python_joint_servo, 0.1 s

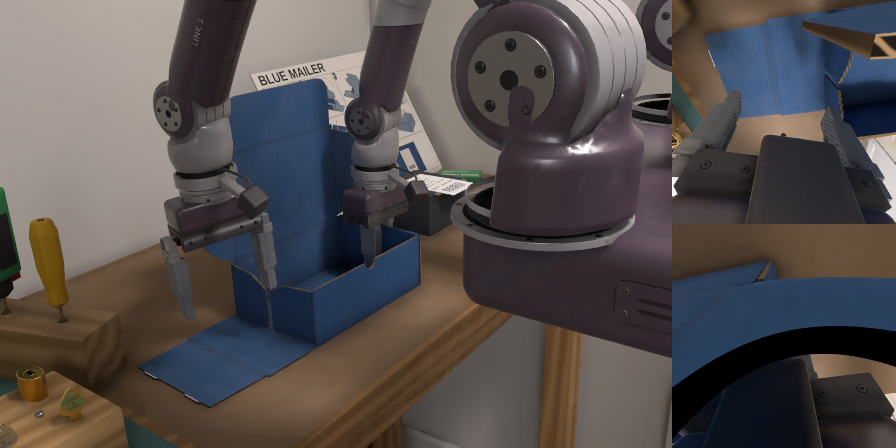R joints -8 45 32 85 0 18 10, 451 -135 869, 0 0 -100, -5 -100 0, 13. L joints -2 25 49 76 8 32 -25, 454 161 941, -2 -7 -100, -34 -94 7, 94. Torso joints 801. Base. Camera -138 663 1300, 60 -72 -35, -78 -63 -5
right.servo_j([-0.138, 0.783, 0.557, 1.479, 0.002, 0.321, 0.181])
right.gripper.move(0.013)
left.servo_j([-0.029, 0.433, 0.851, 1.322, 0.135, 0.558, -0.431])
left.gripper.move(0.094)
torso.move(0.801)
base.move(0.000, 0.000, 0.000)

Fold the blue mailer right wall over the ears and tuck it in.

right.servo_j([-0.138, 0.784, 0.557, 1.479, -0.004, 0.322, 0.189])
right.gripper.move(0.000)
left.servo_j([0.108, 0.501, 0.844, 1.274, 0.233, 0.557, -0.412])
